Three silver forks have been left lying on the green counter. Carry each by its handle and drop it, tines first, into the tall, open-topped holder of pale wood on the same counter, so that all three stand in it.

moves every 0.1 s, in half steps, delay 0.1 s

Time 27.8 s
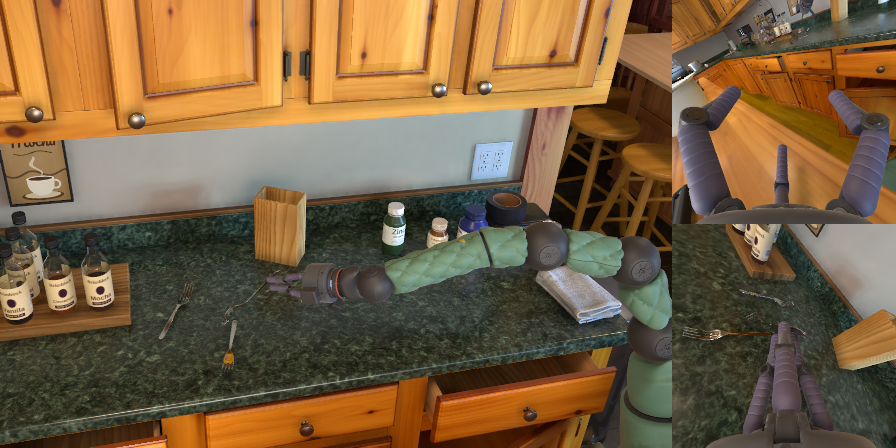C532 R480743574412531537494417555010e617700557 L683751419411507544543489589102e773683441

R484494491541476481500
R484494491541476481500
R484494491540476481500
R486494492534480483500
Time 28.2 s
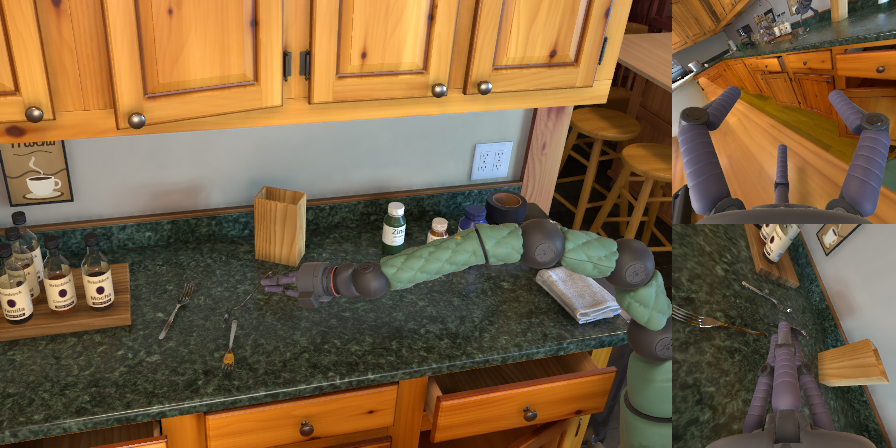C532 R477742572411532532479408533010e615699558 L683751419411507544543489589102e773683441

R490494493528484486500
R494496495519488491500
R497496497513492495500
R499496497
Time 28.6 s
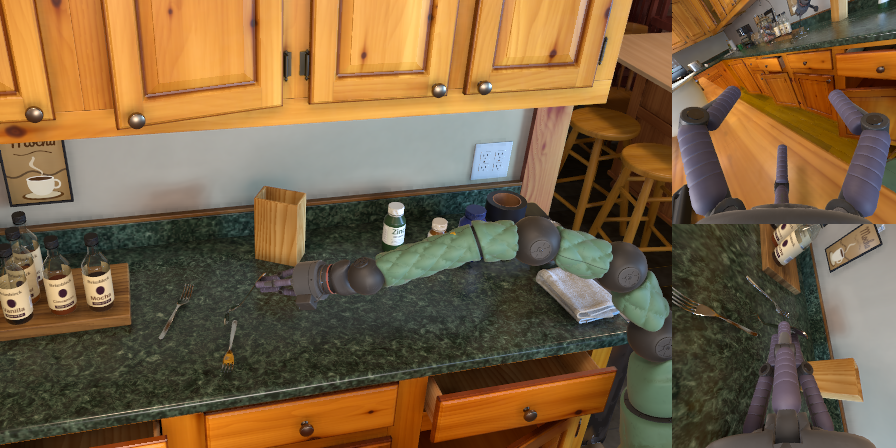C532 R474742571411535529468406514010e613698558 L683751419411507544543489589102e773683441

hold
hold
hold
hold
hold
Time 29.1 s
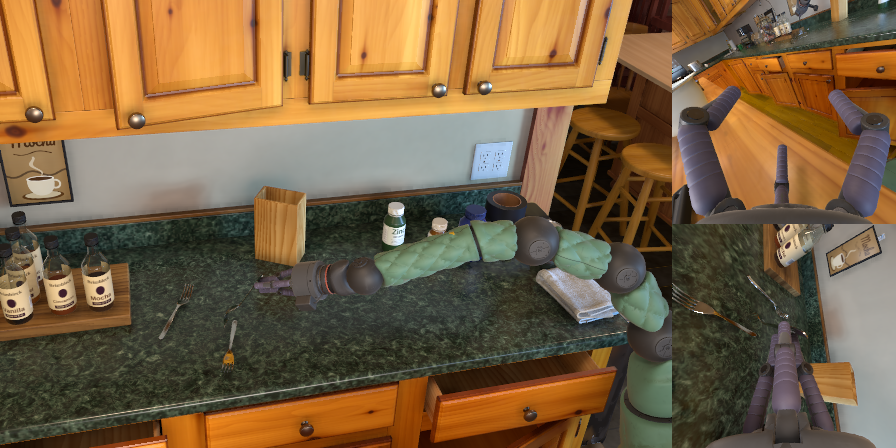C532 R474742570411535529467406511010e613698558 L683751419411507544543489589102e773683441

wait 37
R501510503
R501524503
R501534503
R502532501
R502522501
